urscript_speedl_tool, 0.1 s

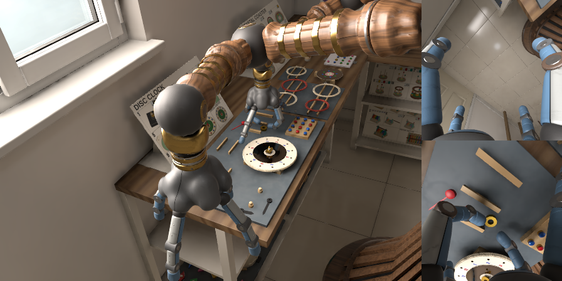R 118 835 1207, 0 100 0, 76 0 -65, 36, tips 0 -28 162, 144 0 159, 0 28 163, -146 0 157. L -80 577 489, 0 100 0, 48 0 88, 195, tips 0 110 179, 110 0 179, 0 -110 179, -110 0 179. Camera 867, -7 59 80, 99 11 0

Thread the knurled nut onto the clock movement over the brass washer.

speedl(in_tool([-0.001, 0.000, 0.000, -0.02, 0.03, -0.04]), a=5) # right
rq_move(208) # right
set_thumb([0.000, 0.000, 0.000]) # right
set_index([0.000, 0.000, 0.000]) # right
set_middle([0.000, 0.000, 0.000]) # right
set_ring([0.000, 0.000, 0.000]) # right
speedl(in_tool([0.000, 0.000, 0.000, 0.00, 0.00, 0.00]), a=5) # left
rq_move(0) # left
set_thumb([0.000, 0.000, 0.000]) # left
set_index([0.000, 0.000, 0.000]) # left
set_middle([0.000, 0.000, 0.000]) # left
set_ring([0.000, 0.000, 0.000]) # left
